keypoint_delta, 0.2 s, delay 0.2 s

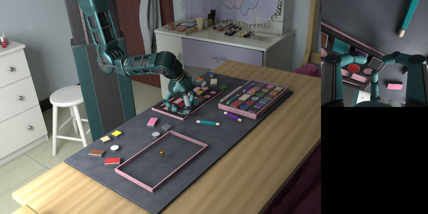R 19 704 1253, 0 100 0, -67 0 -74, 41, tips 0 -28 136, 25 14 136, -25 15 137. Base. Camera 730, -5 47 88, 100 10 0

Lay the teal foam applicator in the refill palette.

R505485496496500495503500507t500502501i497499500m503498499 B500500500
